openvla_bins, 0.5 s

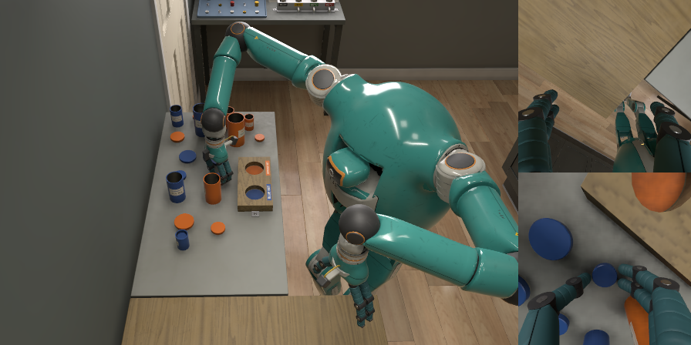R -137 10 1535, -1 70 71, 67 53 -52, 38, tips 0 -28 146, 12 27 147, -12 26 147. L 175 259 997, -2 71 71, -59 -58 56, 126, tips 0 75 145, 12 -74 147, -12 -74 147. Base. Camera 1119, 1 -70 -71

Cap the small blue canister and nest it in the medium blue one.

127 128 128 128 128 128 30 128 135 126 128 122 127 128 122 127 128 128 128 128 128 128 255 128 128 128 128 128 128 128 128 128 128 128 128
